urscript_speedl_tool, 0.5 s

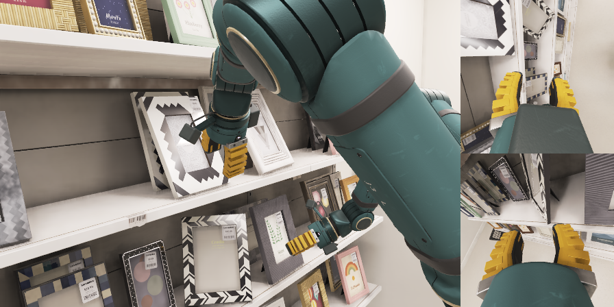R 160 412 1108, -88 47 1, 22 39 90, 47. L -18 111 781, -14 78 60, 53 57 -62, 47. Camera 1376, 0 13 99, 100 2 0

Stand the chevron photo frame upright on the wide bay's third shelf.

halt
